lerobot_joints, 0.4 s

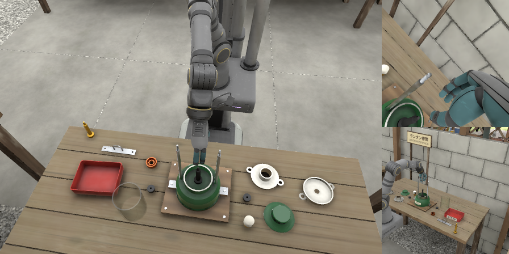R joints 49 16 55 97 -22 38 13, 550 6 263, 0 0 -100, 100 1 0, 27, tips 13 20 104, 18 59 106, 3 59 105. Torso joints 475. Base. Camera 907 44 868, -59 -11 -80, -15 99 -2
{"j1.pos": 48.9, "j2.pos": 15.5, "j3.pos": 55.2, "j4.pos": 97.1, "j5.pos": -21.6, "j6.pos": 37.9, "j7.pos": 13.4, "grip.pos": 33, "thumb_x.pos": 12.9, "thumb_y.pos": 19.7, "thumb_z.pos": 104.3, "index_x.pos": 17.8, "index_y.pos": 58.7, "index_z.pos": 105.6, "middle_x.pos": 3.4, "middle_y.pos": 59.0, "middle_z.pos": 105.2, "t1.pos": 475.1, "forward.pos": 0.0, "left.pos": 0.0, "turn_left.pos": 0.0}

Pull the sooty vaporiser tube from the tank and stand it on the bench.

{"j1.pos": 41.1, "j2.pos": 21.3, "j3.pos": 44.9, "j4.pos": 107.6, "j5.pos": -35.6, "j6.pos": 22.8, "j7.pos": 25.7, "grip.pos": 32, "thumb_x.pos": 12.7, "thumb_y.pos": 19.1, "thumb_z.pos": 104.4, "index_x.pos": 17.7, "index_y.pos": 58.4, "index_z.pos": 105.7, "middle_x.pos": 3.2, "middle_y.pos": 58.9, "middle_z.pos": 105.2, "t1.pos": 475.4, "forward.pos": 0.1, "left.pos": -0.1, "turn_left.pos": 0.0}
